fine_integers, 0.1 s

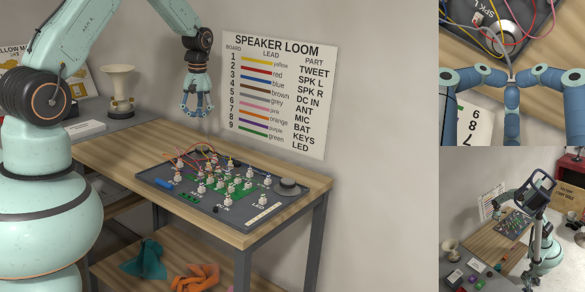R 522 27 150, -1 -1 -100, -7 100 -1, 8, tips 0 -14 132, 10 6 133, -9 5 131. Base. Camera -412 -900 603, 69 61 -39, 67 -74 2
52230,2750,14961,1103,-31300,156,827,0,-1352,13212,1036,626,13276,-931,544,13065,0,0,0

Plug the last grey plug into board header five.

51401,15,16061,-3514,-30932,266,0,0,-385,12600,-195,-540,12166,-23,-1,12363,0,11,3
